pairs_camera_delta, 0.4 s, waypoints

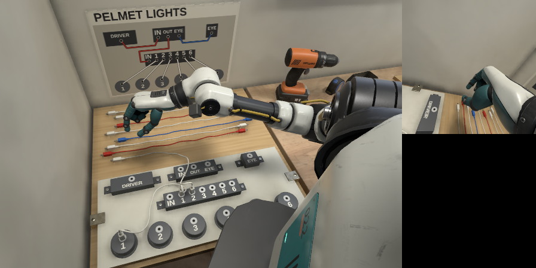R -176 -11 665, -50 72 48, -86 -38 -34, 9, tips 15 30 124, 15 64 126, 6 44 74, -10 40 66, -21 39 60. Base. Camera 677, 4 -67 -74

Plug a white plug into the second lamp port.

position x=-20 y=+9 z=+17 rotation rx=+16.5 ry=-16.7 rz=-12.4 grip=-1 thumb thumb_x=+0 thumb_y=+1 thumb_z=+0 index index_x=+0 index_y=+0 index_z=+0 middle middle_x=+0 middle_y=+0 middle_z=+0 ring ring_x=+0 ring_y=+0 ring_z=+0 little little_x=+0 little_y=+0 little_z=+0 | base forward=+0 left=+0 turn_left=+0.0
